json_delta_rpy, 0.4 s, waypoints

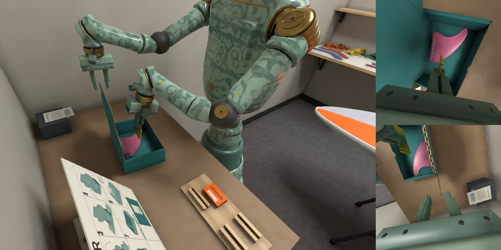R 588 -120 1025, 1 4 -100, 100 10 1, 34. L 487 45 911, 27 3 -96, -96 -9 -27, 5. Base. Camera 585 665 1422, -36 -69 -62, -91 40 8

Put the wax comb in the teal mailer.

{"right": {"position": {"x": -0.1, "y": 0.1, "z": 0.1}}, "left": {"position": {"x": 5.0, "y": -46.0, "z": -2.2}, "rotation": {"roll": 0.0, "pitch": -1.5, "yaw": -0.5}, "grip": 0.05}, "base": {"forward": -0.1, "left": 0.0, "turn_left": 0.0}}
